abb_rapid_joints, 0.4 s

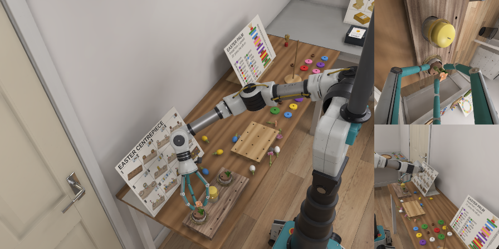R joints 70 -6 -99 44 -60 74 74, 430 277 80, -49 39 -78, -66 41 62, 44, tips 0 -28 200, 24 14 199, -24 14 199. Torso joints 401. Base. Camera -103 916 1388, 45 -55 -70, -83 -55 -10
MoveAbsJ [70.1,-6.3,-99.1,44.0,-59.7,73.5,74.2], vmax, fine, tool0;
g_MoveTo 43.6;
Set_thumb [0.0,-28.2,199.8];
Set_index [24.3,14.2,199.3];
Set_middle [-24.4,14.4,199.1];
Set_torso [401.0];
Set_base [0.0,0.0,0.0];

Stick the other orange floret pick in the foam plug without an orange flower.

MoveAbsJ [71.4,-5.5,-98.4,41.1,-58.6,76.6,71.3], vmax, fine, tool0;
g_MoveTo 44.3;
Set_thumb [0.0,-28.1,199.8];
Set_index [23.7,13.7,199.2];
Set_middle [-24.5,14.4,199.0];
